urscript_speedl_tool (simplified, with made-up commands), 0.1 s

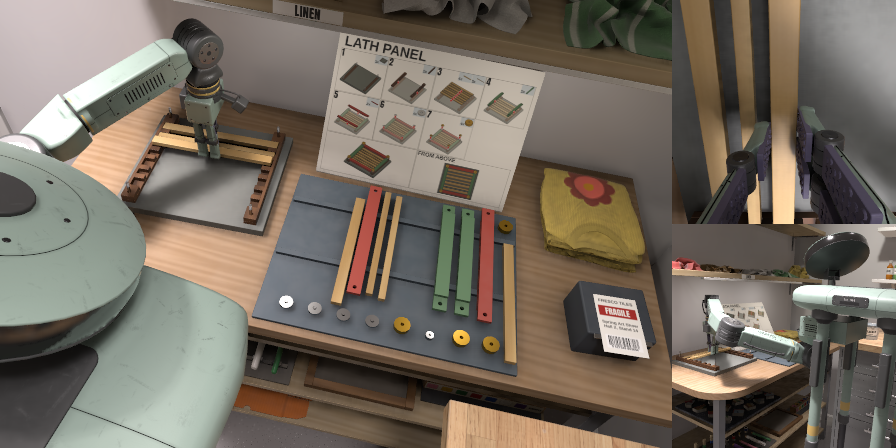R -200 821 866, 0 100 0, -17 0 -99, 19. Base. Camera 1682, 6 77 63, 100 -8 0

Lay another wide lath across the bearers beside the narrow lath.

speedl(in_tool([0.000, 0.000, 0.029, 0.00, 0.00, 0.00]), a=5)
rq_move(236)
set_base([0.000, 0.000, 0.00])
